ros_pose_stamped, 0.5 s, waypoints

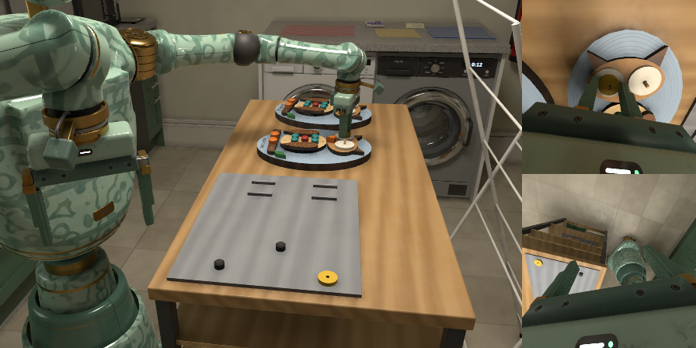R 481 -284 267, 1 0 -100, -65 -76 0, 110. L 471 635 56, 0 -1 -100, 9 -100 1, 35. Base. Camera 912 -631 594, -44 77 -45, 87 49 -2
right_pose: {position: {x: 0.4808, y: -0.2835, z: 0.2674}, orientation: {x: -0.939, y: 0.344, z: -0.002, w: 0.001}}
right_gripper: {position: 0.1100}
left_pose: {position: {x: 0.4712, y: 0.6352, z: 0.0560}, orientation: {x: 0.999, y: 0.043, z: 0.002, w: 0.004}}
left_gripper: {position: 0.0348}
base: {forward: 0.0000, left: 0.0000, turn_left: 0.000}

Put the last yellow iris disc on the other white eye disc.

right_pose: {position: {x: 0.4810, y: -0.2841, z: 0.2674}, orientation: {x: -0.941, y: 0.338, z: 0.000, w: 0.001}}
left_pose: {position: {x: 0.4712, y: 0.6352, z: 0.0640}, orientation: {x: 0.999, y: 0.043, z: 0.002, w: 0.004}}
left_gripper: {position: 0.0498}
base: {forward: 0.0002, left: 0.0001, turn_left: 0.000}
